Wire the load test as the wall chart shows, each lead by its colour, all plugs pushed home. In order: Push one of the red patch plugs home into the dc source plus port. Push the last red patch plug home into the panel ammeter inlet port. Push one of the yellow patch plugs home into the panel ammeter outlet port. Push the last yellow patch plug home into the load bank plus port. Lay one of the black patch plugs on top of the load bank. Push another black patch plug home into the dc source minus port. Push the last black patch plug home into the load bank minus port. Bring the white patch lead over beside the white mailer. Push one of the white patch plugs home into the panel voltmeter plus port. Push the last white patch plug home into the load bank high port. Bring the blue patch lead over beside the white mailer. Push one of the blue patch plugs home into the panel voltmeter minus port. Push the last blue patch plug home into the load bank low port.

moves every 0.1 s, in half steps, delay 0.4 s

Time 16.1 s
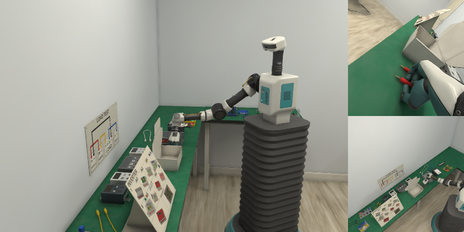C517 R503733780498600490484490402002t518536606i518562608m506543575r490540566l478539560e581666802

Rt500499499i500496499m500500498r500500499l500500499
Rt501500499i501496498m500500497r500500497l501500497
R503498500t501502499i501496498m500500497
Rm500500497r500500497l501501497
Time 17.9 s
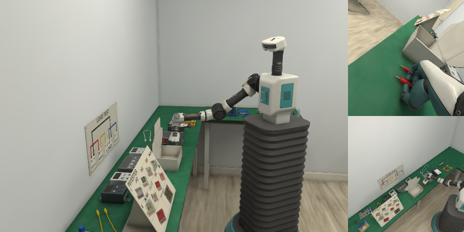C517 R503733780499600490484490402000t518537605i519560607m506544564r490541558l478541552e581666802

hold
R503470500
R501444498500502500500t501506498i501494498m500500501r500500501
R495430494498516499500t501511494i502489495
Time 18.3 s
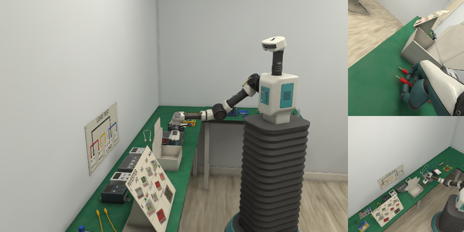C517 R503730779498600490484490402000t518537605i519560607m506544564r490542557l478541552e582667803

R493432487497532498500t501514492i502487493m500500499r500501500
R490448490496548495500i502487493r500501499l500500499
R491470498499556492500t502513493r500501498
R494486508500558487500
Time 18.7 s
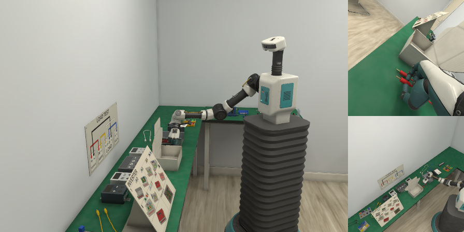C517 R503725779498600490483490402000t518537605i519559607m506544564r490542557l478541552e584668805

R499490512501556486500
R500490513503556482500
R503490510505558481500
R502492507503558482500
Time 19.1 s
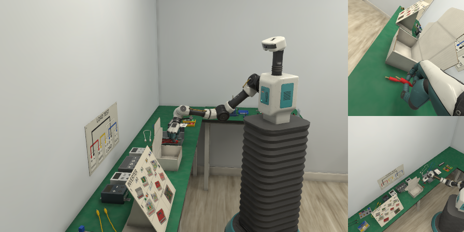C517 R501715778499599489454490412000t517538605i519558607m506544564r490543557l478541552e589672810

R502494504505558484500
R500492500505558484500
R501490498505558486500
R502492497507558488500
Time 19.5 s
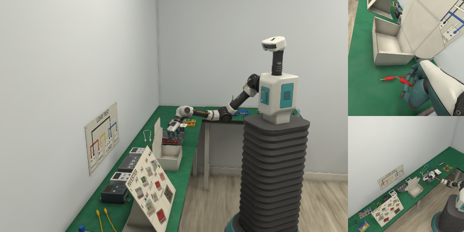C517 R501714781507599490423499436000t518538605i519558607m506544563r490543556l478541551e594675810

R505494496506558489500
R505494494507560490500
R508496493508560493500
R509498492509560495500
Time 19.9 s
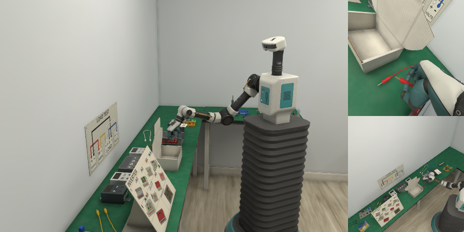C517 R501713782514598489404510473000t518538605i519558607m506544563r490543556l478541551e595678804

R510498493509558495500
R512498491510558497500
R513502493510560497500
R515504491511560499500
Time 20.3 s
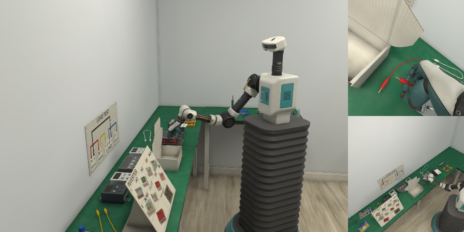C517 R501712781515598487403517515000t518538605i519558607m506544563r490543556l478541551e596680794

R516506492513558500500
R518512493514558501500
R516514495513558503500
R517520498515558504500
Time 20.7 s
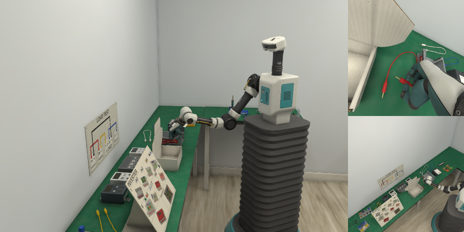C517 R503713779513598487415518549000t518538605i519558607m506544563r490543556l478541551e596680784

R515526504515556504500
R514534511516556505500
R512536517515552507500
R513534520512544507500
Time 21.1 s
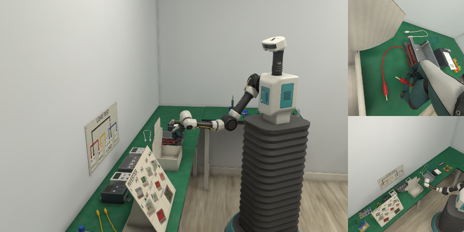C517 R506716778507599492447511584000t518538605i519558607m506544563r490543556l478541551e595678774

R510526520509532505500
R507516513505518504500
hold
hold
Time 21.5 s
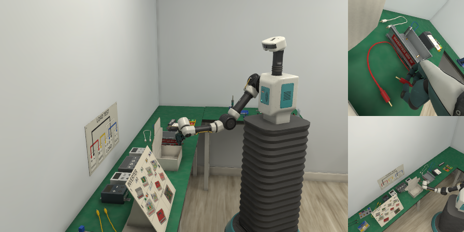C517 R508723781502600501483500599000t518538605i519558607m506544563r490543556l478541551e591674770

hold
R502506497
R502518497
R503524500
